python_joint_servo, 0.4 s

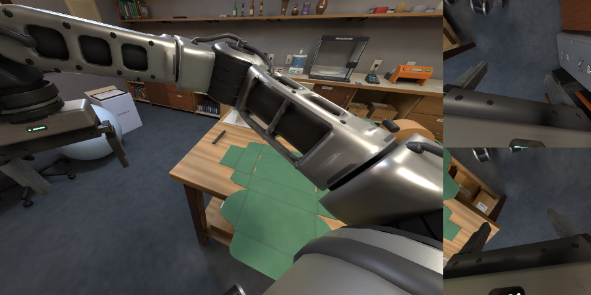R joints 102 0 -79 80 -80 103 -98, 396 72 247, 0 0 -100, 0 100 0, 110. L joints -39 83 65 123 100 -115 29, 281 411 221, 0 0 -100, 0 100 0, 110. Torso joints 389. Base. Head -31 39. Camera 113 -44 453, 66 -41 -63, -52 -85 0
right.servo_j([1.784, 0.004, -1.381, 1.401, -1.389, 1.791, -1.704])
right.gripper.move(0.110)
left.servo_j([-0.674, 1.450, 1.141, 2.139, 1.749, -2.010, 0.510])
left.gripper.move(0.110)
torso.move(0.389)
base.move(0.000, 0.000, 0.000)
head.move(-0.549, 0.682)

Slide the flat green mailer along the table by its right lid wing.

right.servo_j([1.784, 0.007, -1.380, 1.404, -1.389, 1.791, -1.704])
left.servo_j([-0.674, 1.454, 1.140, 2.140, 1.751, -2.008, 0.514])
base.move(0.009, -0.001, -0.195)
head.move(-0.547, 0.682)
